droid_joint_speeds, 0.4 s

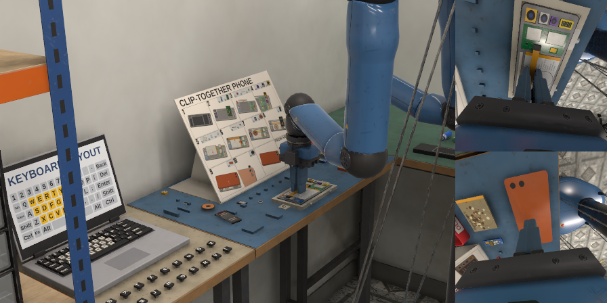R joints 11 -15 122 0 -107 -100, 333 -264 60, 0 0 -100, -100 1 0, 0. L joints -32 -6 108 0 -102 122, 352 49 27, 0 0 -100, -100 0 0, 9. Torso joints 771. Base. Camera -528 1428 706, 60 -73 -33, -78 -62 -3

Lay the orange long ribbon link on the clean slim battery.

[0.00, 0.00, 0.00, 0.00, 0.00, 0.00, 1.00, 0.00, 0.00, 0.00, 0.00, 0.01, 0.00, 0.86, 0.000, 0.000, 0.000, 0.000]
